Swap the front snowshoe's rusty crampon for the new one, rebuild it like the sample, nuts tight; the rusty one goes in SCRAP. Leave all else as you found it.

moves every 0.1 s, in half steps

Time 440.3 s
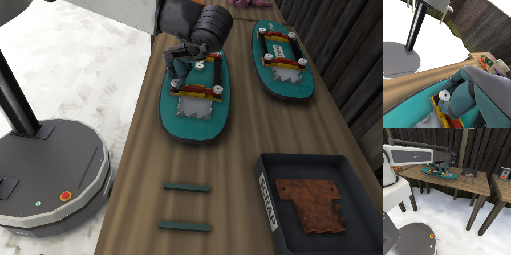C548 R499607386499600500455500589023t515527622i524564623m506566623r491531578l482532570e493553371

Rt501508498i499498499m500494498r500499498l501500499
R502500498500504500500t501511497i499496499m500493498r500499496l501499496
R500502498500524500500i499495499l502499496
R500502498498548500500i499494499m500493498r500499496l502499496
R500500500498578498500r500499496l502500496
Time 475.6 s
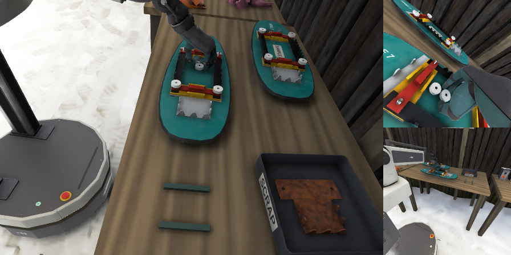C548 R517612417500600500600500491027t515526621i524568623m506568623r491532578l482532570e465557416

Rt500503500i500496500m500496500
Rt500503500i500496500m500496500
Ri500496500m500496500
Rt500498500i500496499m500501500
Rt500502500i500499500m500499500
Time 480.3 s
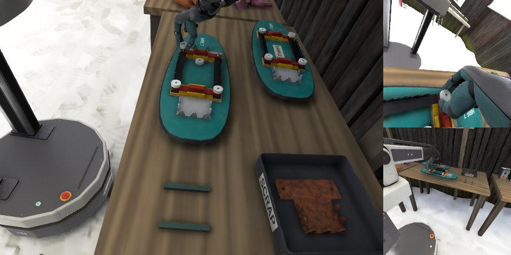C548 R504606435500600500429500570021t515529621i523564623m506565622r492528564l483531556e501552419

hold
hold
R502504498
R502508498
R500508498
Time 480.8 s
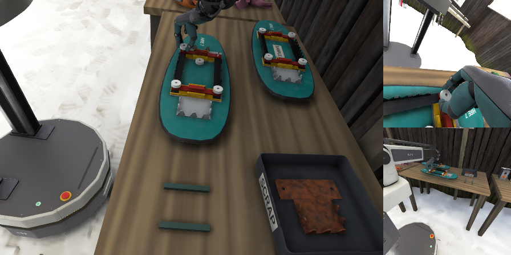C548 R504607435500600500429500570020t515529621i523564623m506565622r492528564l483531556e501553418

R500504498500502500500
R500502500500522500500t500510497i500495499m500494498
R500500500500548500500t500508498i500496499m500495499
R500500500500578500500
R500502500500602500500
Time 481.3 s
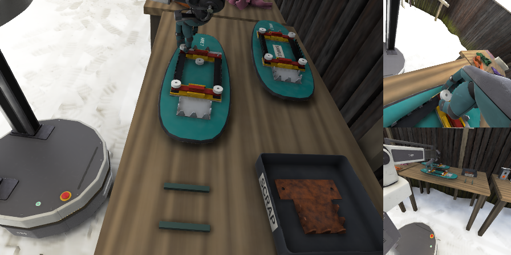C548 R503608435499600499468500595020t514529621i524563623m506565623r492528564l483531556e494553413

R500500500500612500500t502509497
R500500502500614498500t502510497i499496499m500493498
R502502502500612498500t502512496m500493497
R502500500500612498500i499495499m500493497
R502500500500614498500
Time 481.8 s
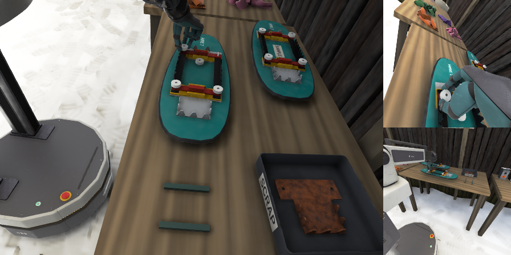C548 R503607436498600500569501573020t514529621i524563623m506565623r492528564l483531556e466553413

R502502500500612498500t502512496
R502500500498606498500
R502500500498602498500
R502500500498600498500
R502500500496598499500
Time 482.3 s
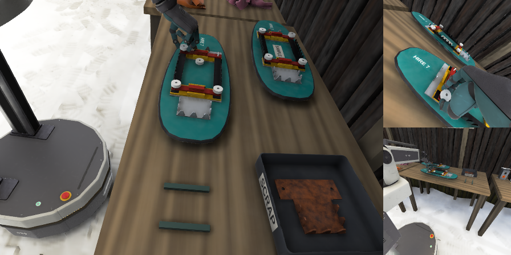C548 R504607436499600502600501492019t514530621i524563623m506566623r492528564l483531556e452552431

R504500499496602501500
R504500497498608500500
R504500497496612501500
R504500497496614503500
R504500497496614503500
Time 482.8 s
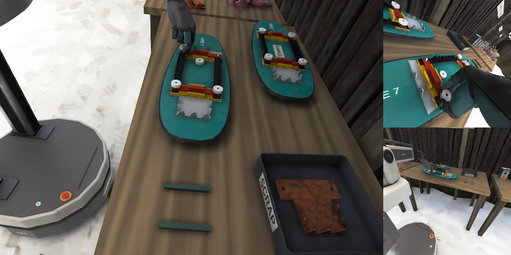C548 R505608436501600502535501406019t515530621i524563623m506566623r492528564l483531556e465553452

R501500496498614502500
R501500496498614502500
R502500498499612504500
R502498498499590504500
R500498498499546504500t502511497m500492497
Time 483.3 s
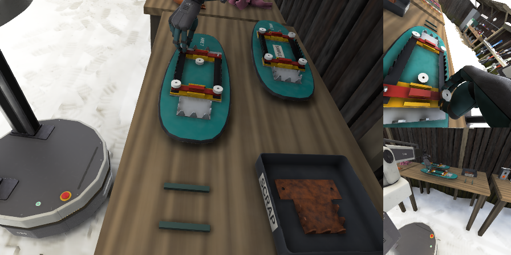C548 R505608435501600500445500417019t515530621i524563623m506566623r492528564l483531556e492553455

hold
Rt502506498i499496499m500494498
Rt502507498
Rt501504499i500498500m500496499r500500499
R500498500t500501500i500499500m500499500r500500499l500500501
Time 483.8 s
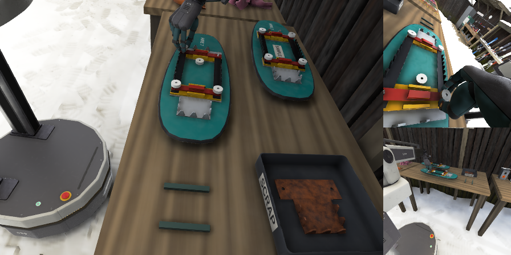C548 R504608435500600500443499418021t516529621i524564623m506566623r492528564l483531556e494554455

R498496500t499500500i500501500m500501500r499500500l500500499
R500496498502498500500t499500500r499500500l501500500
R500494498502490500500t499499500i500501500m500501500r500500499l501500500
R500494498500472500500m500501500r501500500l500500501
R500494498500446500500t500497499i500503499m500503499
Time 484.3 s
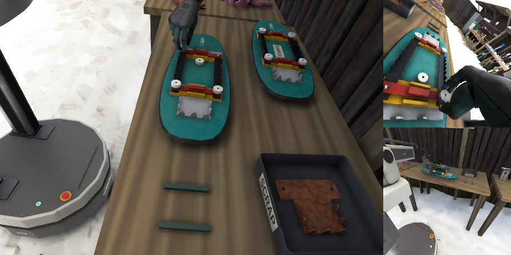C548 R504607435500600500457500410025t515527622i524566623m506567623r493528564l483531556e491553456

R500498500500416500500t500497499i500503499
R500500500500394500500m500502500
R500500498500386500500t500499500i500503499m500502500r499501505l500499504
R500498498502384498500t500500501r499501506l500499507
R500500500502384498500t500500501m500501500l500500507
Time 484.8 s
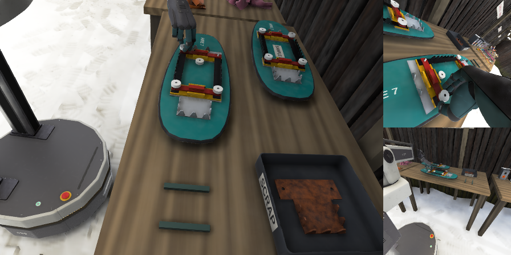C548 R504606436498600500544501410031t515524621i524570622m506571622r492529568l483530560e466552452

R500500500502386498500r499502507l500501505
R500500498502386498500r499502506l500502508
R499500496502388498500r500502506
R499500496502394498500r500501503
R500498498504400497500r500500501
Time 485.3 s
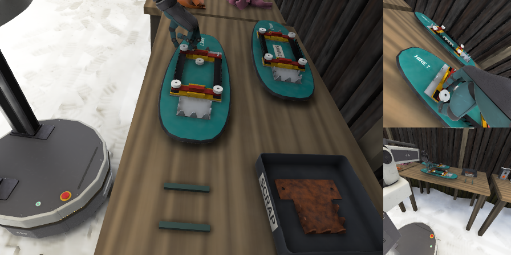C548 R504606436499600499600501505031t515524622i524570622m506571622r491532578l482532569e452551432

R501498496504402499500l500501502
R501500496502400500500
R502500498502396500500
R502500498504390501500
R504500497504386501500i499501500
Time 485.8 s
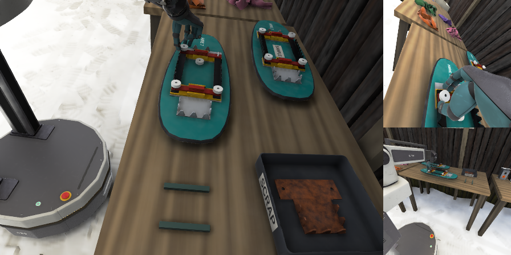C548 R503606436500600499560501580031t515524622i524570622m506571622r491532578l482532570e466552414

R504498497502386502500
R504500497502384502500
R504500497503384504500
R503504495501386504500
R504506497500388502500
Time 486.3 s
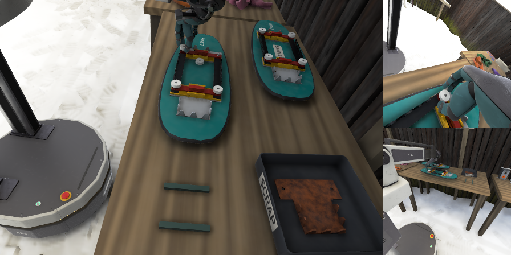C548 R504607435501600500447501585032t515524622i523571622m506571622r491532578l482532570e494553414

R502504500501424504500
R502500500501470504500
hold
hold
Rt500502500m500498500
Rt500505500i500498500m500496500
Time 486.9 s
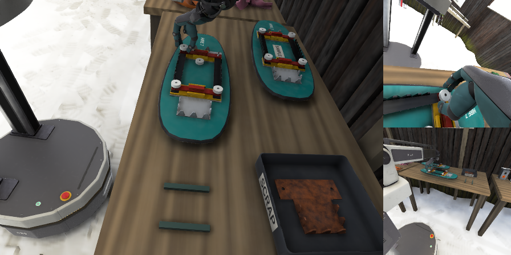C548 R504607436499600500429500570030t515525622i523571622m506570622r491532578l482532570e502553419

R500500498
Rt500504500m500496500
Rt500499500i500498500m500496500
Rm500496501
Rm500501500
Ri501498501
hold
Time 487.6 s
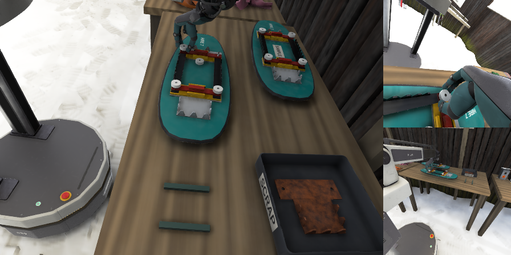C548 R504607436499600500429499570026t515527622i524567623m506567623r491532578l482532570e502553419

Ri500496500
Ri500494499
Ri500493499
Rt500501500i500499500
Rt501506499i499498500m500498500r500499498l500500499
Rt501507498i499497499m500497499r500499496l501499496
Rt501507498i499496499m500497499
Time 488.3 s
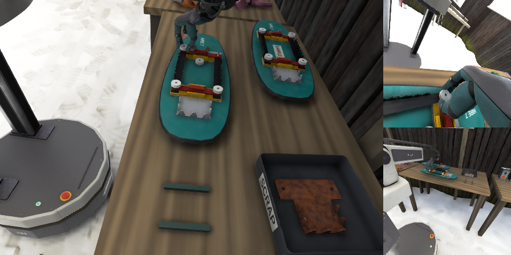C548 R504607436499600500429499570021t515529622i524563623m506566622r491531576l482532568e502553419

R502500498500508500500t500507498i499495499m500497499r500499496l502499496
R500502498500532500500t500508498i499494499m500496499r500499496l502500496
R500502498500560500500t501509498i499493499m500495499r500499496l501500496
R500502500498588498500t502510498r500499496l501500496
R500502500500606498500t502511497i499493499m500494498r500499496l501499496
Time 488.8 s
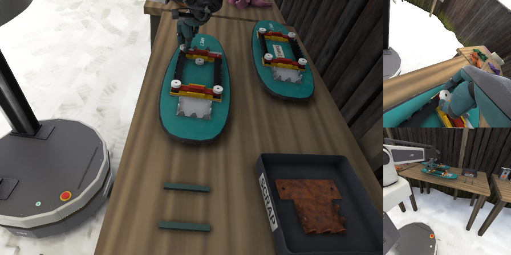C548 R504608436499600499475501597020t514529622i524562623m507565623r492529571l483531561e493553413

R500502500502612500500t502513496r500499496l501500496
R502502500500614500500t503514496m499494498r500499496l500500497
R502502500500614498500r500500496
R500502500500612498500r500500496l500500499
R500502498498612498500
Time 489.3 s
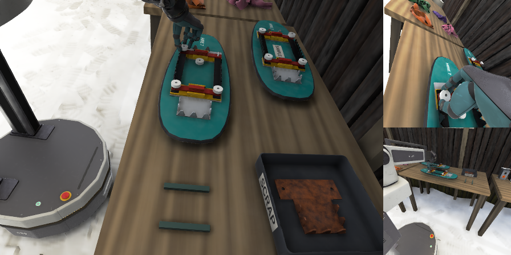C548 R504607436498600500574501568019t514529622i524562623m506565623r492529566l483531557e465553414

R500502500498612498500
R500502500498606498500i498493498r500500497
R502502500498600498500
R502502500498598498500
R502502500498598498500
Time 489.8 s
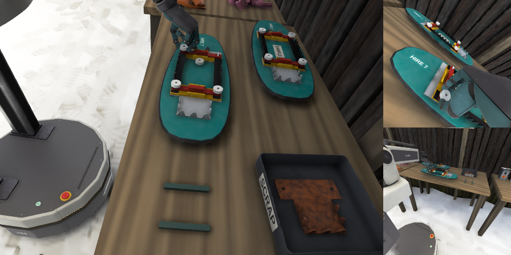C548 R504607436499600501597501477019t515530622i523563623m506566623r492528565l483531556e452552433

R502502498498602500500
R502500498496610501500
R502500498496614501500
R502502498496614501500
R502500498496614503500
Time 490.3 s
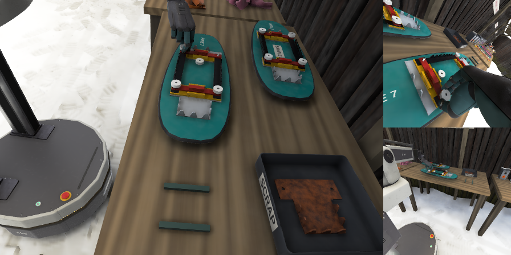C548 R504608436500600501529501404019t515530622i524563623m506565623r492528565l483531556e466553453

R502500498498614502500
R502502498498614502500
R500500498498612502500
R500500498499578504500
R502500500501534504500
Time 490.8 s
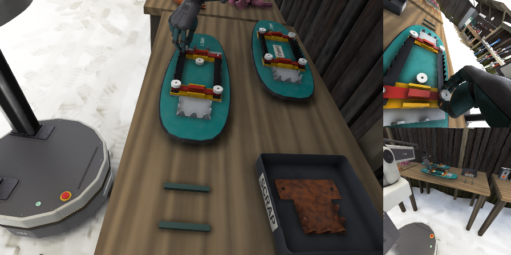C548 R504608435500600500444500417019t516530622i524563623m506565623r492528565l483531556e492554455

Rt500511497
Rt500512496i499491498m500493497
R500500500t500511496i499492498
Rt500505498i500496499m500497499r500500499
R500500498500498500500t501500500i499500500m500501500r500501500l499500500
R500498498t500499500i499501500r499500500l500500499
R500496500500496500500m500501500r500500499l501500500
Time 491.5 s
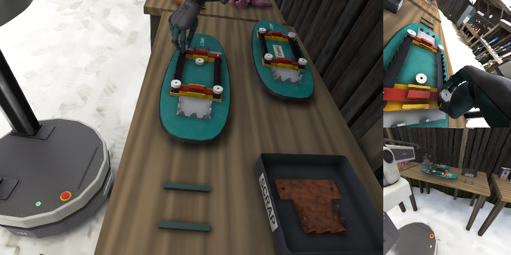C548 R504608435500600500443500418022t516529622i524564623m506566623r492529565l483531556e493553455

R502494500500484500500t500499500i500501500m500501500r500499500l501500500
R502494498500466500500t500498500i500502500m500502500
R500496498500436500500t500496500i500504500m500504500
R500498500500406500500
R500500500500390500500i500503500m500502500r500500503l500499504
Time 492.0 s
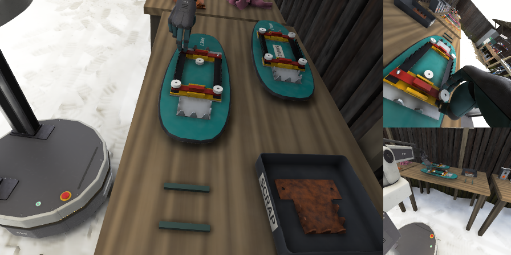C548 R504607436499600500488500401030t515525622i523569623m506571623r492528565l483531556e481552457

R500500498500386500500r499502506l499500508
R500500498502386500500i500501500r499502507l499500507
R500498498502386498500r500501505l500502509
R498500498502386498500r500500504l500501506
R498500498502386498500r500501503l500502504
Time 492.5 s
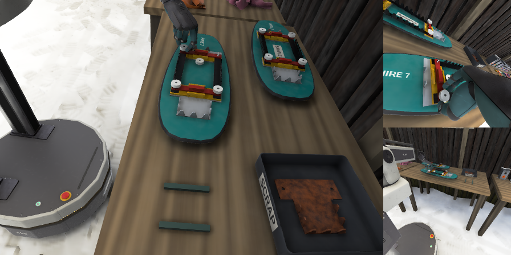C548 R504606436498600500575501434032t516524622i523571623m506571623r492529574l482531565e456552444

R500500498502390498500r500501502l500501502
R502500498502396498500r500501502l500501502
R501500496504400499500r500501502l500500503
R501498496504400499500l500500502
R502498498504398499500l500500502
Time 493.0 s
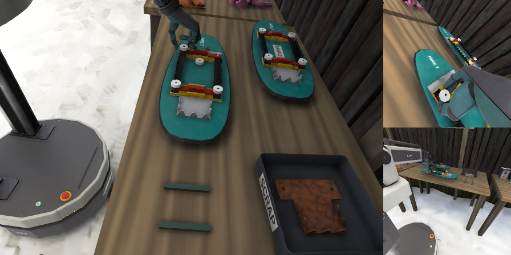C548 R503606436499600499593501537032t516524622i523571623m506571623r492531578l482532570e455552422

R502500498502394500500
R501500496502388502500
R503500495504386501500
R504500497504384501500
R504500497503386504500
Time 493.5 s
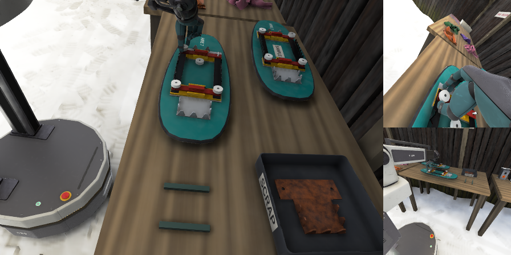C548 R503607436501600499514501599032t516524622i523571623m506571623r492531578l482532570e479552410

R504500497501386504500
R504504497500384502500
R502506498501396504500
R502504498501440504500
R502500500500480502500
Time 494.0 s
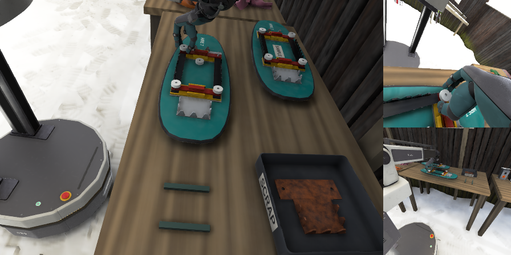C548 R504608436500600500430500571032t516524622i523571623m506571623r492531578l482532570e501554419

R502500498500496502500
hold
Rt499502500i500497500m500498500
Rt499505500i500494500m500495500
Ri500494500
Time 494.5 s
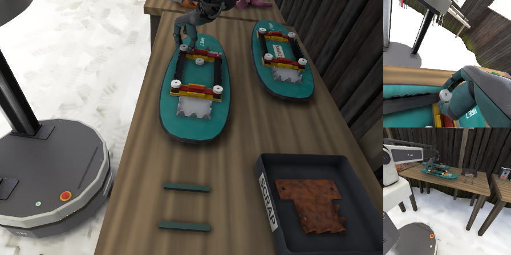C548 R504608436499600500429500570029t515525622i523569623m506570623r492531578l482532570e502554419

Rt500504500i500494499m500495500
Rt500501500m500495500
Ri500498500m500499500
Rt501507498i499496500m500498499r500499498l501500499
Rt502513496i499493499m500495498r500499496l502499496
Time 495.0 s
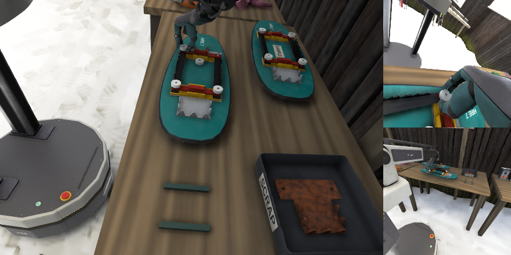C548 R504608436499600500429499570022t515528622i524564623m506566623r492531578l482532570e502554419

R500500498500506500500t501510497i499494499m500496498
R500500498500528500500t501510497i499493499m500494498r500499496l502499496
R502500498500554500500t501511497r500499496l501499496
R500500498500582500500t502511497r500499496l501499496
R500500500500604498500t503512497m500493498r500499496l501499496
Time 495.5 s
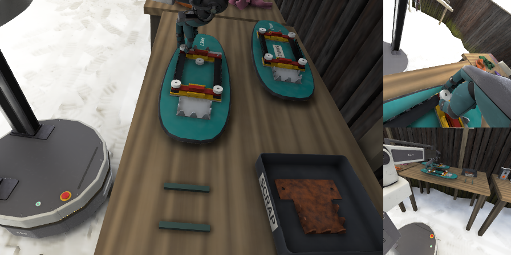C548 R504608436499600500461500592020t514529622i524563623m506565623r492530573l483530563e494554413

R500500500500612498500t503514495i499493498m500493497r500499496l501500497
R500500500500614500500t503515495i499492498m500493497r500499496
R500500500500614500500r500499496l500501498
R500500500500614498500r500499496
R500500500498614498500r500500496l500501498
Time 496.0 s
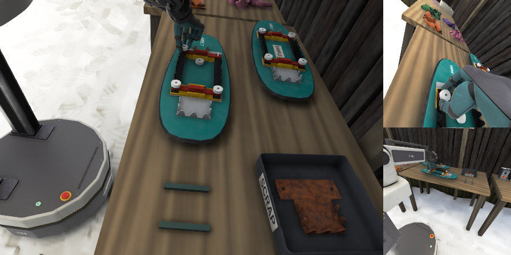C548 R504608436498600500563501578019t514529622i525563623m506565622r492528568l483530559e466553413

R500500500498612498500
R500500500497606496500
R500500500497600496500r500500497
R500500500498598498500
R502500500498600498500
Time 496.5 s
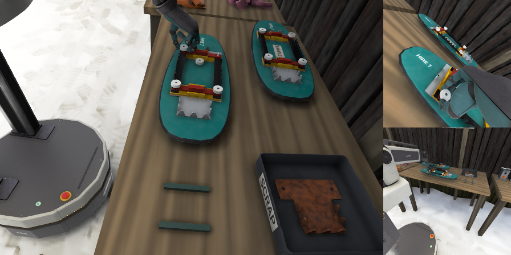C548 R504608436498600501600502490019t514530621i525563623m506566623r492528565l483531557e452553432

R502500500498604498500t504513496m500491497
R502500500498608500500
R502500500498612500500
R502498500496614501500
R502498500496614501500
